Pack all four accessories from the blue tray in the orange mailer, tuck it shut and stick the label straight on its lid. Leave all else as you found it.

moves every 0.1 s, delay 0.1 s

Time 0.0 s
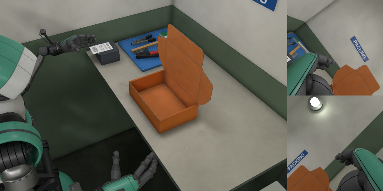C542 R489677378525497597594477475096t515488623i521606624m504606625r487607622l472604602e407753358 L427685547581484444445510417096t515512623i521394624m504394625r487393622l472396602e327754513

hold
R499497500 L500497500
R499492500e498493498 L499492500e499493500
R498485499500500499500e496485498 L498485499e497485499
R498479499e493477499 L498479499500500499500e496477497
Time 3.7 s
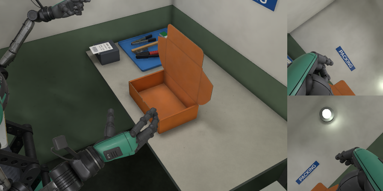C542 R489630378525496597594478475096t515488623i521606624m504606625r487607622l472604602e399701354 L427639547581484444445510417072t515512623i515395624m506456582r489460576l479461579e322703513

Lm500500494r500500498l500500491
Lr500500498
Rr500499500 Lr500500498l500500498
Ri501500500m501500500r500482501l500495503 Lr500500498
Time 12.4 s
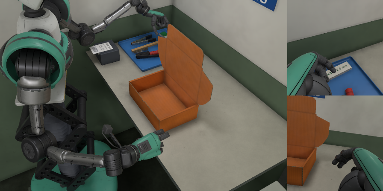C542 R504702413520574564588458521066t515506624i524587626m506588625r490540566l478539560e403704408 L525708610527585455409507459035t515488624i515419626m506456574r490459566l479461560e419694584

L533519533504489506500
L529517530504490505500
L522512523504492504500
L515508515503495503500
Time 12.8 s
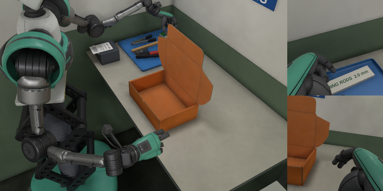C542 R505702413520574564588458521066t515506624i524587626m506588625r490540566l478539560e403704408 L537716623525589462415501447035t515488624i515419626m506456574r490459566l479461560e432684587

L507503507
L502501503
hold
L500500500500499500500
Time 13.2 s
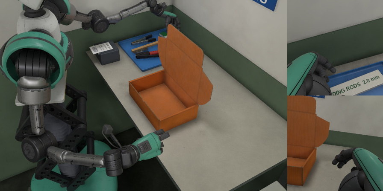C542 R505702413520574564588458521066t515506624i524587626m506588625r490540566l478539560e403704408 L541718627523591465417500444035t515488624i515419626m506456574r490459566l479461560e437679588

hold
hold
hold
L500503499
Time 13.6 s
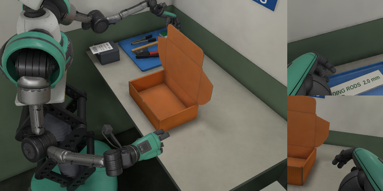C542 R505702413520574564588458521066t515506624i524587626m506588625r490540566l478539560e403704408 L541718627524591465418500443035t515488624i515419626m506456574r490459566l479461560e437679588

L500508499
L500516498500501500500
L500520497
L500522497500501500500
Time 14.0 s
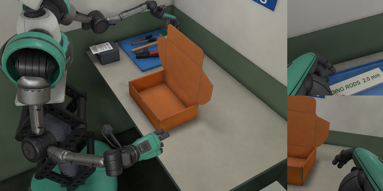C542 R504702413520574564588458521066t515506624i524587626m506588625r490540566l478539560e403704408 L541722626524591465417500444035t515488624i515419626m506456574r490459566l479461560e437679587

L500521498500501500500
L500518499
L500515499
L500510500
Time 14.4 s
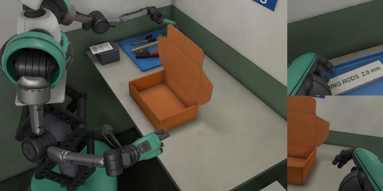C542 R505702413520574564588458521066t515506624i524587626m506588625r490540566l478539560e403704408 L541730625523591465417500445035t515488624i515419626m506456574r490459566l479461560e438679586

L500507500
hold
hold
hold
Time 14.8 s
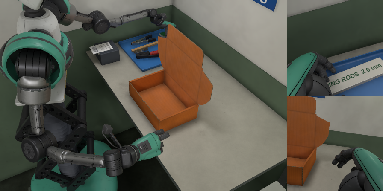C542 R504702413520574564588458521066t515506624i524587626m506588625r490540566l478539560e403704408 L541733625523591465417500445035t515488624i515419626m506456574r490459566l479461560e438679586

hold
Lt500494500i500505500
hold
Li500505500
Lt500496500i500506500
Lt500497500i500506500
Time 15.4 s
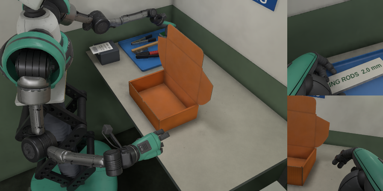C542 R504702413520574564588458521066t515506624i524587626m506588625r490540566l478539560e403704408 L541733625523591465417500445028t515483624i515423626m506456574r490459566l479461560e438679586

Lt500497500i500506500
Lt499496500i500500499
hold
Lt500492499i501511498m500500499l500500499
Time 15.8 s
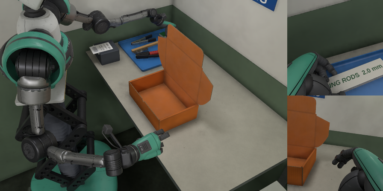C542 R505702413520574564588458521066t515506624i524587626m506588625r490540566l478539560e403704408 L541733625523591465417500445023t515480624i515427626m506456574r490459566l479461560e438679586

Lt501483496i502521496m500500497r500500497l500500497
Lt503476493i504528492l501500497
Lm500500497r500500497
Lt502474492m500500497r500500497l501499498
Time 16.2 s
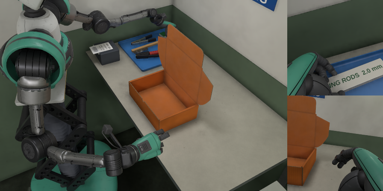C542 R505702413520574564588458521066t515506624i524587626m506588625r490540566l478539560e403704408 L541733625523591465417500445020t515478624i515429625m506456572r490460563l479461557e438679586

Li503526492m500500497l501499498
Lm500500497r500500497l500500498
Lm500500497r500500497l500500498
hold
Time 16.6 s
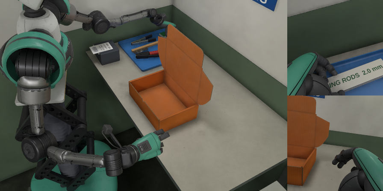C542 R504702413520574564588458521066t515506624i524587626m506588625r490540566l478539560e403704408 L541733625523591465417500445020t515477624i516429625m506456569r490460561l479460555e438679586

L499499500m500500497r500499497l500499498
L499494500
L499487500
L500474499t503475493m500499498r499499499l500499499
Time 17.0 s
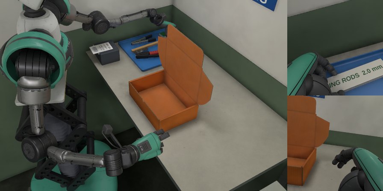C542 R505702413520574564588458521066t515506624i524587626m506588625r490540566l478539560e403704408 L541733625523591465417500445020t515477624i515429625m506456565r490459558l479459553e438680586

L497465497
L491461491
L483464484500501500500r500499499
L474472473
